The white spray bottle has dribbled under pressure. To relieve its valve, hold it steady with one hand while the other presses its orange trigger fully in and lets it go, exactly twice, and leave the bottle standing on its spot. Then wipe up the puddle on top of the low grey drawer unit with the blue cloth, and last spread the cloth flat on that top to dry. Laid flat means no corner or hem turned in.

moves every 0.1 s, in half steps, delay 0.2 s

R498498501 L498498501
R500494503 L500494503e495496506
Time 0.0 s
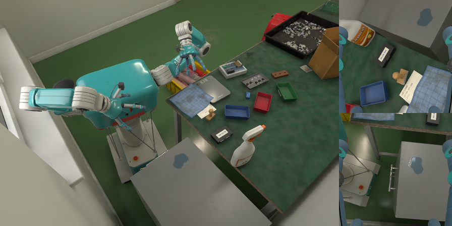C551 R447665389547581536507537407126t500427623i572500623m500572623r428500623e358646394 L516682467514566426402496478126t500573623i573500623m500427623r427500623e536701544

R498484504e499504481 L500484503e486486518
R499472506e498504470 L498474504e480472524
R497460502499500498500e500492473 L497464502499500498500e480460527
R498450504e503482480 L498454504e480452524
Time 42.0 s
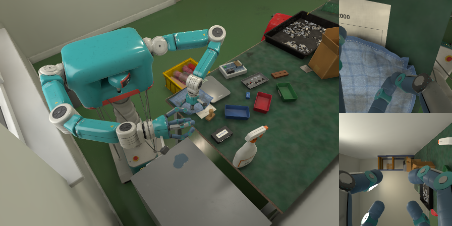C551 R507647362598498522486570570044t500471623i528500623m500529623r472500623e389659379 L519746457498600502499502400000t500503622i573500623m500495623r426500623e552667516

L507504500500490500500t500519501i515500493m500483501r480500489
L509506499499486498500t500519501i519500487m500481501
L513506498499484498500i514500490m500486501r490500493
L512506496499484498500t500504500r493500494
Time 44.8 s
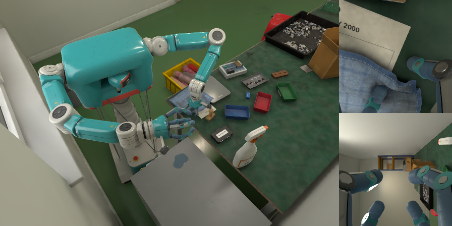C551 R507647362598499522486570570044t500471623i528500623m500529623r472500623e389659379 L524753456500600500517500401048t500532626i597500608m500471625r404500609e552671516

L473494521500518500500t500490498m500508498
L477506519500516500500t500490498m500509498
L484516512
L492518506498502501500
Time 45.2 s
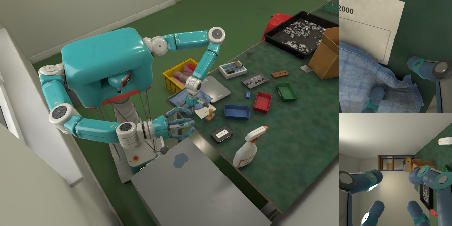C551 R507647362598498522486570570044t500471623i528500623m500529623r472500623e389659379 L519752460500600500506500400037t500524624i597500608m500475624r404500609e552670517

L498512501t500499499
L498512501t500508499m500493500
L499512498501500502500t500517499m500484500
L500512497t500520499m500481500
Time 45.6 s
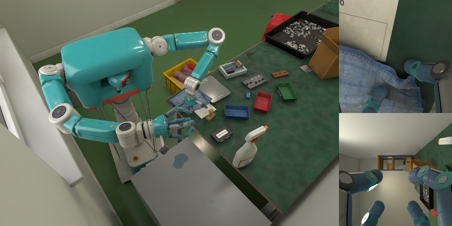C551 R507647362598498522486570570044t500471623i528500623m500529623r472500623e389659379 L518754461500600500504500400035t500524622i597500608m500476622r404500609e552671518

L500510497t500520500m500480501
L500508500t500517501m500480502
L500508500t500514502m500480503
L502508499m500481503
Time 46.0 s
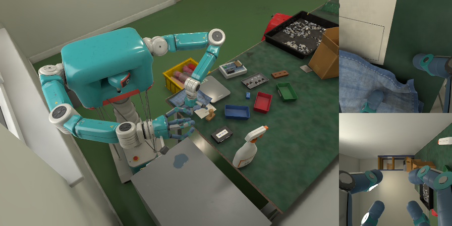C551 R507647362598498522486570570044t500471623i528500623m500529623r472500623e389659379 L518755459500600500504500400056t500539621i597500608m500469620r404500609e552672517

Lt500508502m500480503
L501508502t500506502m500481503
L503508500t500505503m500480504
L503510500
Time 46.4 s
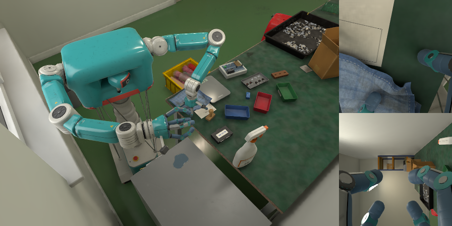C551 R507647362598498522486570570044t500471623i528500623m500529623r472500623e389659379 L518754459500600500504500400063t500541622i597500608m500465621r404500609e552673516

Lt500505502m500481503
L502512503t500505502
hold
hold
